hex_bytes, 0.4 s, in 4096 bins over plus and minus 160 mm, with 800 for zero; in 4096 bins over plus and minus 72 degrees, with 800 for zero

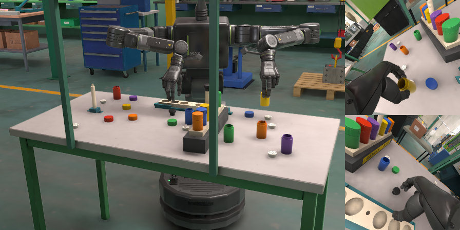R -4 553 1807, 0 100 0, -43 0 -90, 67, tips 15 6 124, 24 88 125, 7 88 126, -10 41 65, -22 40 59. L 387 521 1706, 0 100 -1, 6 1 100, 31, tips 15 -22 124, 24 -68 126, 6 -69 125, -10 -43 56, -22 -42 51. Base. Camera 632, -1 34 94, 100 3 0

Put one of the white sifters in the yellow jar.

4BBB6C7F88007FF7F74CA8008008008008008008008008008007F280780C7F180FBC894A7EA800800800D49800800800800800800800800800800800800800800800800800800
